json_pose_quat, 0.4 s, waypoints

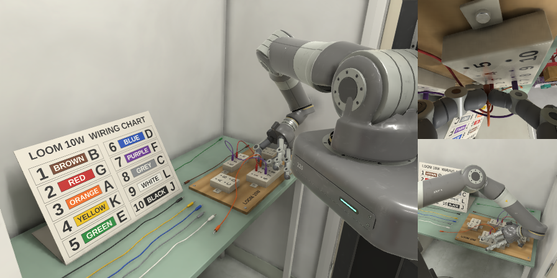R -9 -510 58, 72 30 -62, -29 95 11, 1, tips 0 -13 158, 30 109 170, 0 11 162, -30 96 176. Base. Camera 464 377 562, -27 -88 -38, -96 29 1
{"arm": {"position": [-0.009, -0.510, 0.058], "rotation": [0.418, -0.110, 0.895, 0.115], "gripper": 0.001, "thumb": [0.000, -0.013, 0.158], "index": [0.030, 0.109, 0.170], "middle": [0.000, 0.011, 0.162], "ring": [-0.030, 0.096, 0.176]}, "base": [0.000, 0.000, 0.000]}

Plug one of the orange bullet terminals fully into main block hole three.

{"arm": {"position": [-0.009, -0.510, 0.050], "rotation": [0.418, -0.109, 0.895, 0.116], "gripper": 0.000, "thumb": [0.000, 0.011, 0.140], "index": [0.030, 0.106, 0.171], "middle": [0.000, -0.027, 0.129], "ring": [-0.030, 0.095, 0.176]}}
